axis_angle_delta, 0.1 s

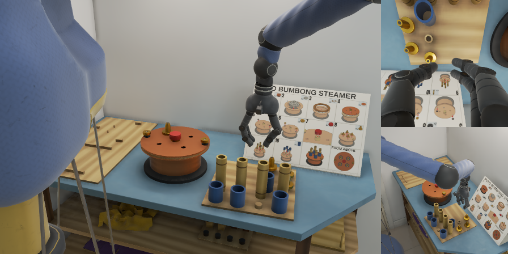R 587 -577 125, 0 1 -100, 27 96 1, 31, tips 0 -27 177, 15 26 178, -15 26 178. Base. Camera -616 -450 696, 91 9 -40, 10 -100 0

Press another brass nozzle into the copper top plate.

position: -0.6 -3.9 -1.9; rotation: -0.85 0.42 0.32 0.8; gripper: 3.1; thumb: 0.0 -0.1 0.0; index: 0.0 0.0 0.0; middle: 0.0 0.0 0.0
base: 0.0 0.0 0.0
